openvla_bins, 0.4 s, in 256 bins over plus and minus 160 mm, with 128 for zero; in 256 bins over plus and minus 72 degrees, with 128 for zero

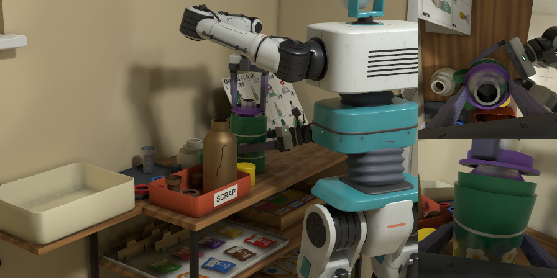R 111 16 2259, -98 15 11, 6 -27 96, 123. L 132 -112 2222, 0 96 28, 90 12 -42, 91. Base. Camera 725, 0 -96 -27

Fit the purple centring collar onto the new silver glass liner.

128 128 128 128 128 128 224 128 134 130 127 127 128 162 128 128 128
